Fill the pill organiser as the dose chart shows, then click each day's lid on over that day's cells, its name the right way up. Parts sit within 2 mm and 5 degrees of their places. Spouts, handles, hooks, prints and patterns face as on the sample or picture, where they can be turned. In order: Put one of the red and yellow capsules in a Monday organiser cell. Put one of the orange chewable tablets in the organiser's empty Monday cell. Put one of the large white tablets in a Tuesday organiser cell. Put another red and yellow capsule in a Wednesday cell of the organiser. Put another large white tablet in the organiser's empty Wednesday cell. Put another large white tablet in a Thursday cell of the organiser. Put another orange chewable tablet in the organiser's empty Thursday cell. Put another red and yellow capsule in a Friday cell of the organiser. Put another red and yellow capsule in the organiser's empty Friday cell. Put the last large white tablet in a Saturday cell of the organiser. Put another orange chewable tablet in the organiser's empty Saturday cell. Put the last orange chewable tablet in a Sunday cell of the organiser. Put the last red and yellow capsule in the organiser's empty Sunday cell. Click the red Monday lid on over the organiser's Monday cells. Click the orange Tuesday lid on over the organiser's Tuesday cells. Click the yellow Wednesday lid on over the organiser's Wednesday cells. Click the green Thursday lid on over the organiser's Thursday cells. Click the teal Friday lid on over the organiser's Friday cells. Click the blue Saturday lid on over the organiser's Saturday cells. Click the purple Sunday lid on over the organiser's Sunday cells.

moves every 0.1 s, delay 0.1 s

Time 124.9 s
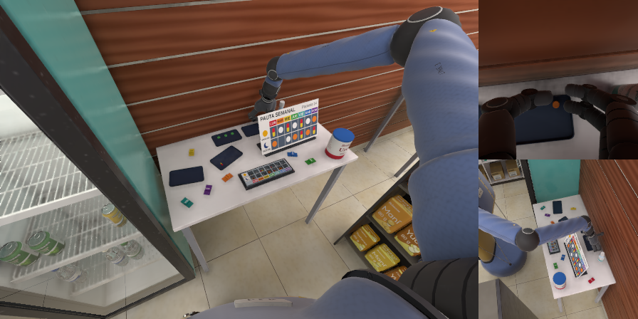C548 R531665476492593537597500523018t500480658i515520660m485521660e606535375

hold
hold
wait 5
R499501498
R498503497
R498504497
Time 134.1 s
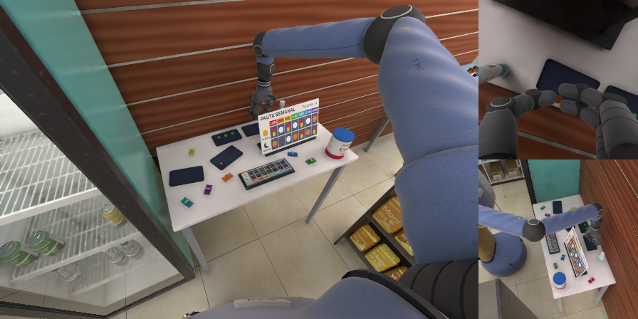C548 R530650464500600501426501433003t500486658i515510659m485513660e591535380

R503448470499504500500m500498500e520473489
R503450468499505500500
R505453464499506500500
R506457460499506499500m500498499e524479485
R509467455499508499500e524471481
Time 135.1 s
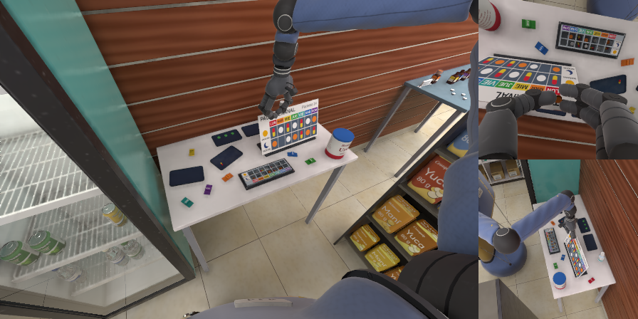C548 R540623421501600502412501453004t500485659i515510659m485513661e624511361

R516540461498505500500e526525491
R514542464499504500500e523526492
R513544468500503501500e519527493
R512546472500502500500e518526494
R510545477500501500500e512526497
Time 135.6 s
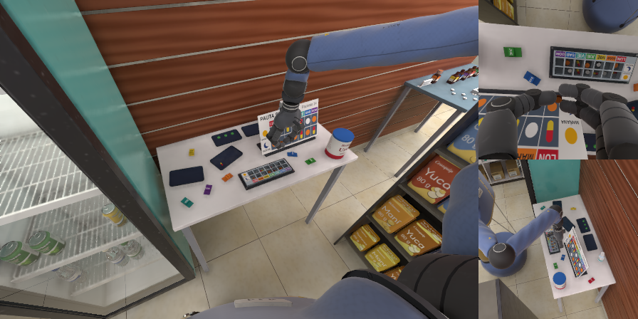C548 R548646402500600500409501459004t500485659i515510659m485513661e637524356

R507541482500501500500e508524499
R504532489e503519501
R501522494
R500512497
R499504498
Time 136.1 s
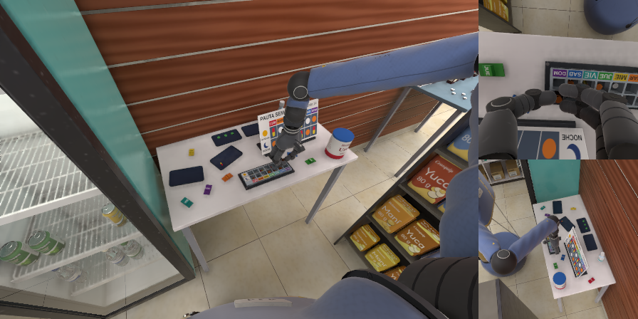C548 R551665395501600500408501460004t500485659i515510659m485513661e640534356

R499500499
hold
hold
R499500499
R500501499
R500501499t500501500m500499500
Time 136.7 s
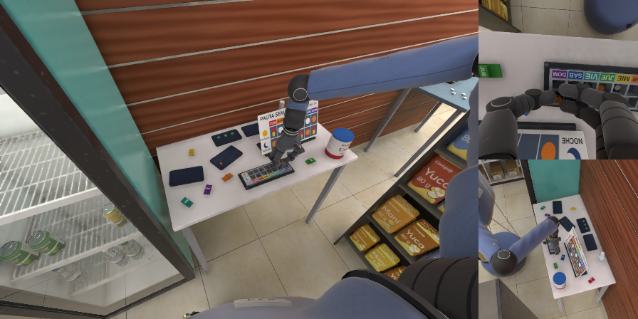C548 R551666395501600500408501460004t500485659i515510659m485513661e640535356

Rt500499500i500501500m500501500
Rt500498500i500503500m500503500
Rt500496500i500504500m500504500
Rt500495500i500505500m500505500
Rt500492500i500509500m500509500
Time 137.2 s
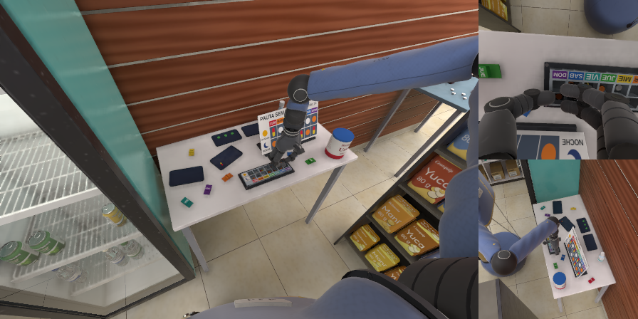C548 R551667396500600500408501460009t500483659i515513659m485516660e640535356

Rt500492500
Rt500494500i500505501m500503500
hold
Rt500501500m500499500
Rt500503500
hold
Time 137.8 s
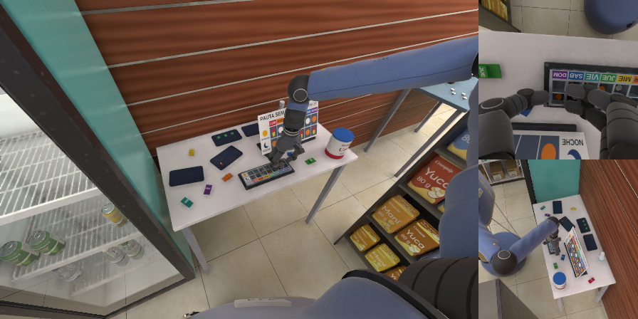C548 R551667396500600500408501460025t500474659i515521660m485522660e640535356

hold
R493492499
R485487499499500500500i500499500m500499500
R471485499498499500500
R459487499498499499500t500503500i500497500m500497500e466492522
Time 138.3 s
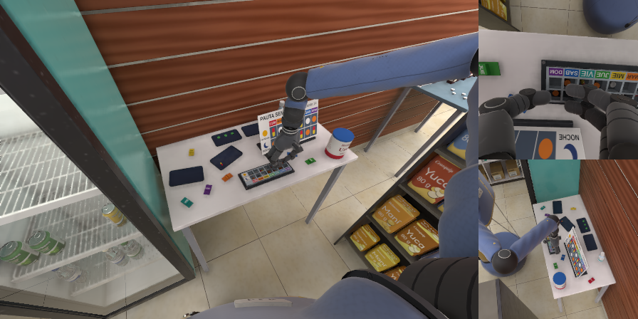C548 R548664396500600500408500460022t500477659i515521660m485522660e638534357

R451490499498498498500t500501500i500499500m500499500e456492527
R447493499498498499500e452497527
R447496499498498499500e452500525
R448498499498498499500t500501500i500499500m500499500e450500523
R447499498498498499500e450502521
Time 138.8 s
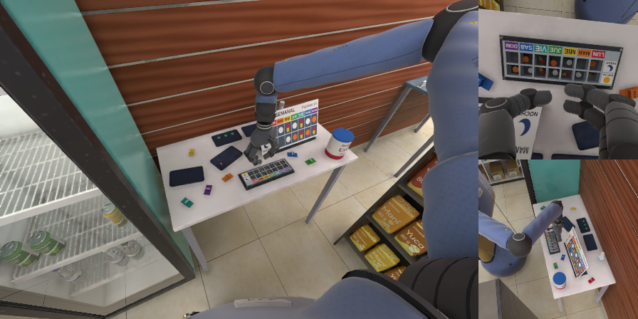C548 R523660396503600496410501457019t500478659i515519660m485520660e615531371

R447500498498499500500e452504518
R447502498498498500500e451506516
R449504499498498499500t500501499i500499500m500499500e449509515
R453507499498499499500e454509512
R459509499498499500500
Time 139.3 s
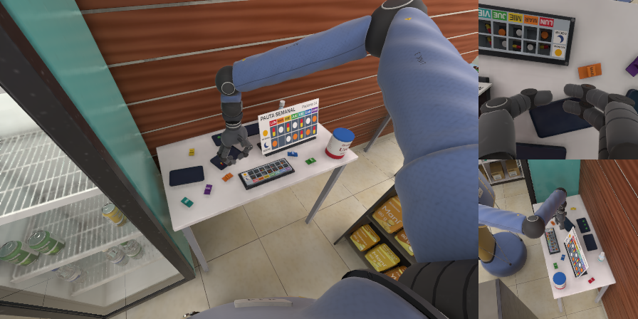C548 R495661395505600491411501454017t500479659i515518660m485519660e586532381

R471510499499499500500t500501500
R482509499500499500500
R491507498t500502500m500499500
R497504499t500501500i500499500
hold
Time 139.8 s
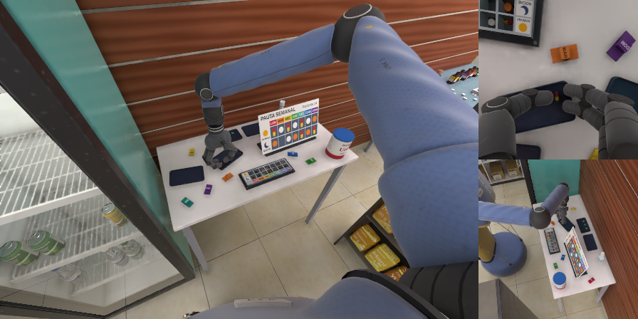C548 R481667395506599489412500453015t500481658i515517660m485518660e572536384

hold
hold
R500498499500510500500
R500499499500518500500
R500501499500513500500
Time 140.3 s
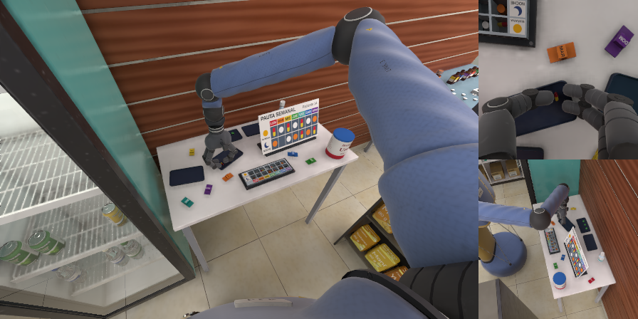C548 R481667395505599489408500462013t500481658i515517660m485517660e573537384

R500502499
R499503499
R499502498
R500501498
R500500499t500503500i500496500m500496500
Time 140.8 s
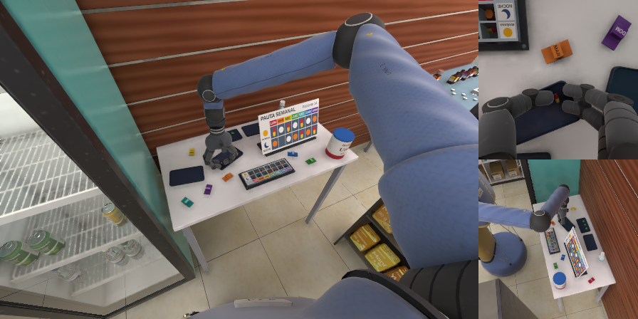C548 R481669395504599488405500469013t500481658i515517660m485517660e574540384

Rt500504500i500495500m500495500
Ri500495500m500495500
Rt500504500i500495500m500495500
Ri500495500m500495500
Rt500503500i500496500m500495500
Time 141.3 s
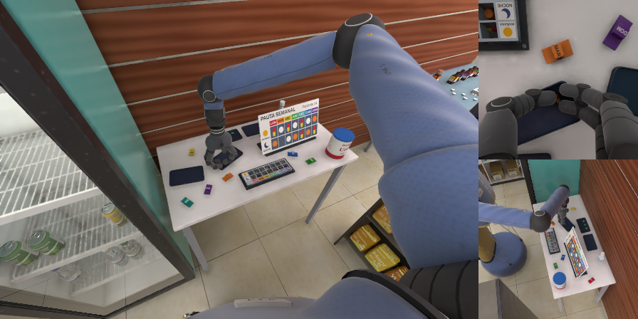C548 R481669395504599488405500469002t500486658i515510660m485511660e574540384

Rt500504500i500497500
R499497499t500499500i500500499m500500499
R499495499t500501498i500499499m500498498
R500493499t500502498i500499499m500497498
R500492499
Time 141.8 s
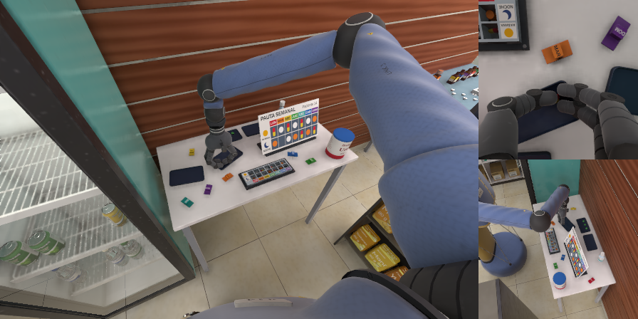C548 R481668395504599488405500469000t500487658i515507659m485509660e574539384

Ri500499500e499496500
R499497499i500499500
hold
Rm500496498
R501498499
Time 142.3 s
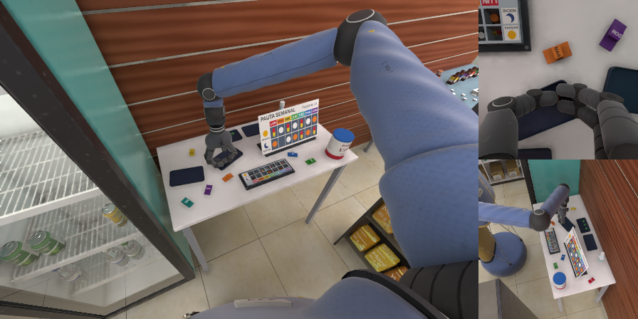C548 R481667395504599488405500469000t500488658i515506659m485509660e574538384

R506494500500501500500
R514490501501502500500
R529488503502503500500
R542489505502504501500
R549492504502505501500e548496488
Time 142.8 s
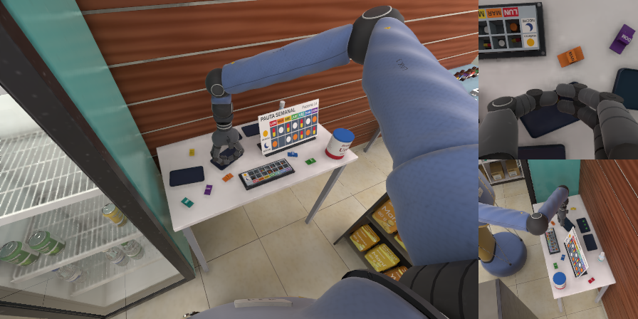C548 R491663397503599490404500472000t500488658i515506659m485509660e582536382

R552494502502506500500m500497498e550494485
R551495500502506500500e551498483
R551496498502505500500e551501481
R552498496502505500500e550501479
R552500493503505500500e548503477
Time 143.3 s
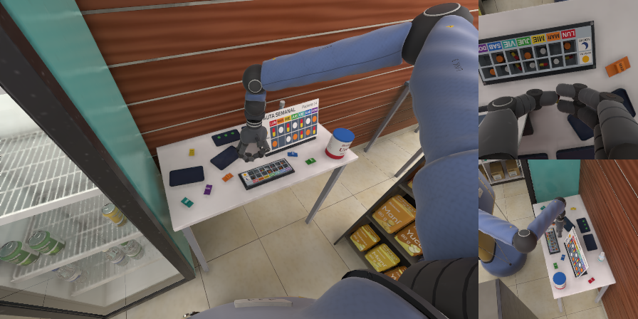C548 R518661397501600494402500482000t500488658i515506659m485509660e610534373

R551500491503506500500e549504474
R549501489502506500500e546506473
R546503488502505500500e542507473
R540505488502504499500e535507476
R529507490501503499500e526507482
